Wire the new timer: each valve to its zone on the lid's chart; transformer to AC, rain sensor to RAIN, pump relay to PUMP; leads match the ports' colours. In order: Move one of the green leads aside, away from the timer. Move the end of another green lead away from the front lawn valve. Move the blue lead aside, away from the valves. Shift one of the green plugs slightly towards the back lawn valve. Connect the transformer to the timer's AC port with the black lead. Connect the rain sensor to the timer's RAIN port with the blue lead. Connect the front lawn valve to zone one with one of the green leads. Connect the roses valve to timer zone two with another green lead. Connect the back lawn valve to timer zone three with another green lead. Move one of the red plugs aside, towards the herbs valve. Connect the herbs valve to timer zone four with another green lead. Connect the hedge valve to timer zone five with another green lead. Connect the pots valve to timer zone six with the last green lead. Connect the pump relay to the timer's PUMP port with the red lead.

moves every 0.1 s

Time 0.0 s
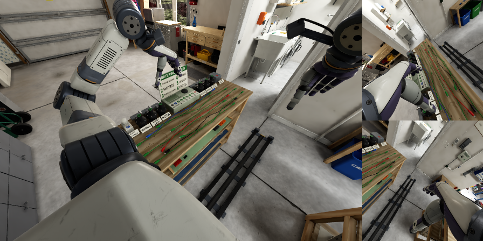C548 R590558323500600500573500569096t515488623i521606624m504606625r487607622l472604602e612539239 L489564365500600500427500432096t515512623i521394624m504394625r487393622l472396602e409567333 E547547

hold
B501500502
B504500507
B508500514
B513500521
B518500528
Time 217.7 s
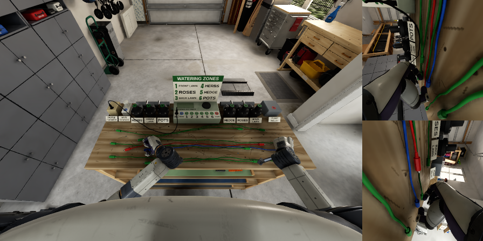C554 R645658315579562498503500600010t517529607i518565608m506544574r490540566l479539559e614613211 L453658316421561497504500400009t518470606i518436608m506457574r490459566l479461560e430636241 E500553

R499512500 L500512500
R500509500 L500510500
R500508500t500505500i500494500 L500508500t500495500i501505499
R500506500 L500507500
R500505500i501494500 L500506500i501505500
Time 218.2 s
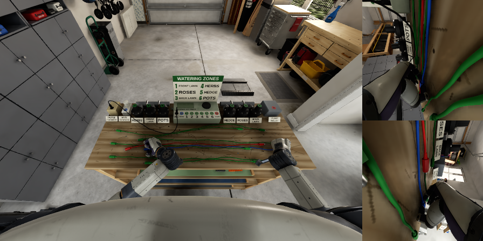C553 R645662316579561499502499600005t517533607i518562609m506543574r490540566l479539559e612615212 L453662317421562497505501400004t517466606i518438608m506457574r490459566l479461560e430636240 E500553

R500506499i501494499 Li500505500
Ri501494499
Rt501502500i501494499 Li501505500
Rt501498500i501494499 Lt501502500i500501499
Rt502509494i503488493m500500498r500500499l500500499 Lt502490495i502512494m500500499r500500499l500499499
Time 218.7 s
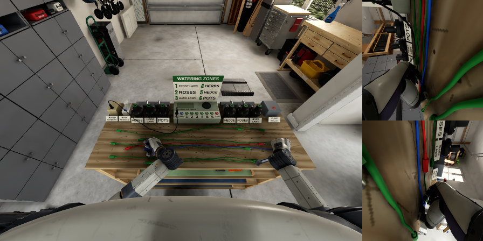C553 R645662316579561499502498600003t517533606i518560609m506543574r490540566l479539559e611615212 L453662317421562497505502400003t517466606i518439608m506457574r490459566l479461560e430636240 E500553

Rt503521487i505479485m500500497r500500497l500500497 Lt504479487i505522486m500500497r500500497l500500497
Rt504528480i506474478m501500497l501500497 Lt505472480i507527479l501500497
Rm501500497r500500497 Lm500500497r500500497l501500497
Rt505528479i507473478m500500497r500500497l501501498 Li507527479m500500497r500500497l501499497
Rm500500497l501500498 Lm500500497
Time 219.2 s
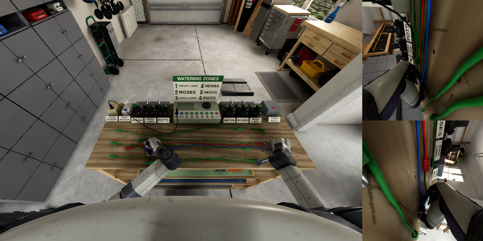C553 R645662316579561499502498600001t517536606i518560608m506544569r490540561l479540556e611615212 L453662317421562498505502400001t517464606i518439608m506457569r490459561l479460555e430636240 E500553

Rm500500497r500500497l500500498 Lm500500497r500500497l500500498
Rm500500497r500500497l500500498 Li507529478m500500497l500500498
R499501499 L500500499m500500497r500499497l500500498
R496492500i507471477m500500497r500501498l500501498 L501491500
R490480501499500501500 L500480502500499499500t505473479m500499497r500499498l500499498e498499507
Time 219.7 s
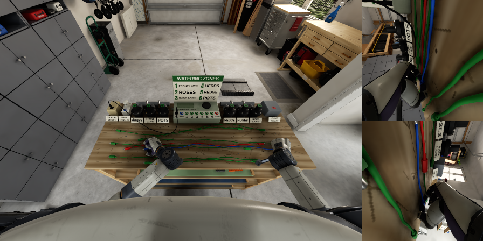C554 R644660316579562498503499600001t519536606i518560608m506544565r491540558l479540553e612615211 L453660316421562497504501400001t518463606i518439608m506457565r490459558l479460552e430636240 E500553

R482467503500501502500t503526480i507472478m500501497r499501498l500501498 L497468505503496496500t504474480i507528479r499499498
R472464504502502505500t502522484i506475482e505497505 L493465506506494492500t503477483i506526482m500499498
R464464506504503510500t501519487i505478485m500501497r500501498l500501498e500502508 L490467509509492489500t502481487i505522486m500499497r500499498l500499498
R459467507504504514500t500515490i504482489r500501498 L488471511511491488500t501485490i504519490r500499498
R456470509505505515500t500513492i504484491m500501499l500501499 L486474512511490488500t501487491i503516491l500499499
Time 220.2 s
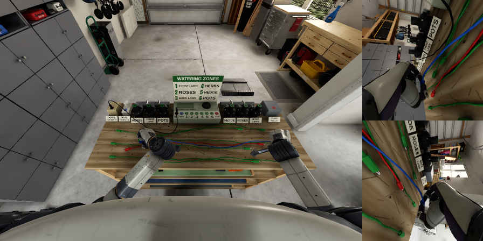C554 R627643318568573498508495600002t519535606i518559608m507545561r490542555l478542550e612615214 L450645321433575497518512402002t518464607i518440609m506455561r490457555l478458550e430636243 E500553

R454474510505505516500t500516490i504482489r499502500 L484476513511490488500m500500501r500499500
R452477510505505516500i504482488 L482477515511490488500
R451480510505504516500t500514492i503485491m500500501 L481479516511490488500
R451482511506504516500 L481481516510491488500
R450483512506505517500l500500501 L480483518511491487500
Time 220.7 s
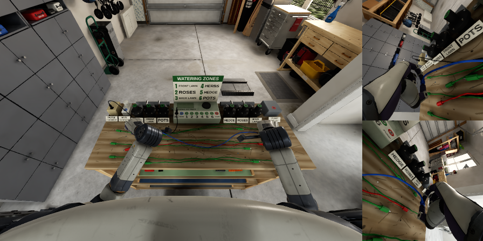C554 R601633324545589502518488598002t517535606i520559609m506545562r490543555l478542550e602625226 L441634329452587502538524411001t517464606i521441609m506455562r490457555l478458550e430636246 E500553

R450485512505505517500e471518532 L479485519511491487500
R450487513505505516500e470515532 L478486519511490488500
R449488514505504516500 L479487520511490488500
R449490514506504516500 L479490521511490488500e500498510
R449491514506505516500 L478492521511491488500t503486492l500500501e490496512
